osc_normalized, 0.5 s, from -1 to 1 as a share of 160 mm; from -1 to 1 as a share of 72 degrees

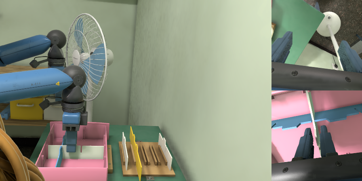R 325 -190 48, -1 0 -100, 35 94 0, 18. L 341 120 129, 0 0 -100, 0 100 0, 94. Base. Camera 110 -971 457, 47 85 -26, 88 -46 8

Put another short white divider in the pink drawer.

[0.013, -0.005, 0.231, 0.000, 0.000, -0.007, 0.62, 0.000, 0.000, 0.000, 0.000, 0.000, 0.000, -1.00, 0.000, 0.000, 0.000]
